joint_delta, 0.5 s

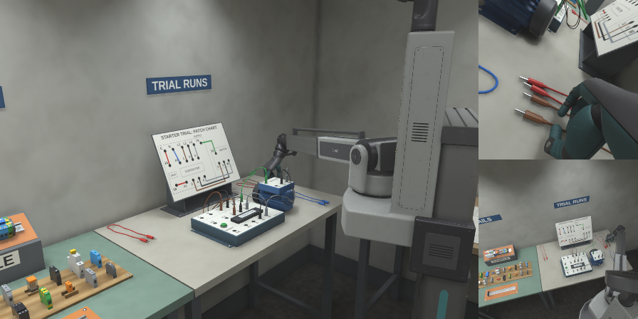R joints 48 82 318 31 -96 -108, 604 -488 26, -7 -2 -100, 49 87 -6, 2, tips 18 33 105, 18 63 105, 6 37 87, -9 31 78, -19 32 71. Torso joints 704. Base. Camera -52 1342 667, 41 -88 -26, -91 -42 -1

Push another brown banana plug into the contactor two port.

R498502498460514498501t500500500i500500501m500500500r500500500l501500501 B500500500
